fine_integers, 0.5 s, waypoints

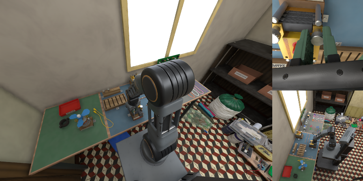R 340 9 154, 0 0 -100, -27 96 0, 19. Base. Camera 11 134 763, 61 -27 -75, -41 -91 0
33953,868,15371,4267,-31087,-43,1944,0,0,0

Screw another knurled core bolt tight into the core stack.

33960,874,15366,7888,-30295,-106,3444,-2,0,-2
